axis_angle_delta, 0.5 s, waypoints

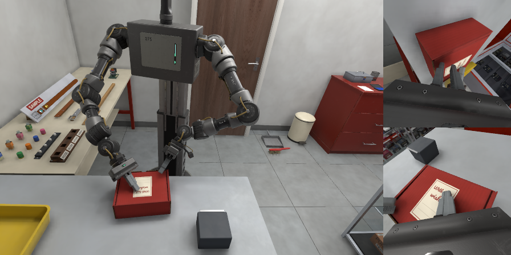R 622 66 100, 36 72 -59, 90 -44 0, 0. L 496 134 104, 67 -32 -66, 73 18 66, 16. Base. Camera 1167 385 809, -83 -15 -54, -23 97 7

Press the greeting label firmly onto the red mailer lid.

right position: -6.8 -0.9 -0.6; rotation: -0.69 0.72 0.05 0.7; gripper: 0.0
left position: 0.0 0.0 -0.3; rotation: 0.69 0.73 0.01 0.4; gripper: 1.6
base: 0.0 0.0 0.0
